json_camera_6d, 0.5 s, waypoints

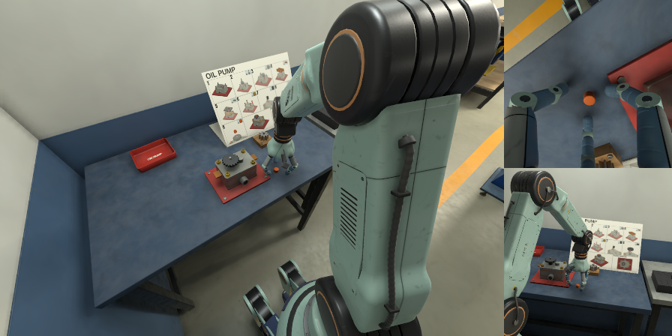R 97 0 708, -1 65 76, -89 -36 29, 63, tips 0 -41 146, 32 19 145, -35 20 146. Camera 554, 0 -65 -76
{"arm": {"position": [0.097, 0.000, 0.708], "rotation": [-0.462, 0.669, -0.582, -0.887, -0.357, 0.294], "gripper": 0.063, "thumb": [0.000, -0.041, 0.146], "index": [0.032, 0.019, 0.145], "middle": [-0.035, 0.020, 0.146]}}

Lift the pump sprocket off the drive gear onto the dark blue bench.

{"arm": {"position": [0.049, -0.060, 0.622], "rotation": [-0.469, 0.667, -0.579, -0.883, -0.362, 0.299], "gripper": 0.067, "thumb": [0.000, -0.041, 0.146], "index": [0.035, 0.020, 0.146], "middle": [-0.035, 0.021, 0.146]}}
